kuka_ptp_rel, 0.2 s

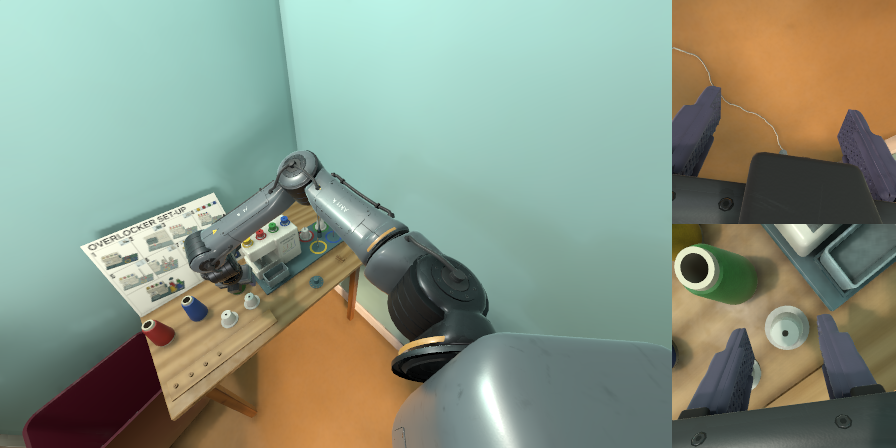R joints 102 53 -128 91 -68 -12 20, 508 -470 127, 10 -33 -94, -96 -29 0, 50. L joints 15 -9 -28 81 -6 -99 35, 463 -7 9, 0 0 -100, 0 -100 0, 94. Torso joints 415. Base. Head -86 44. Camera 166 -82 802, 5 -72 -69, -100 -7 0

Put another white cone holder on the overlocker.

R: PTP_REL {A1 -6.59, A2 -1.09, A3 4.11, A4 -3.27, A5 1.40, A6 -2.36, A7 -1.07}
L: PTP_REL {A1 0.04, A2 0.10, A3 -0.43, A4 -0.03, A5 1.52, A6 0.07, A7 -1.12}
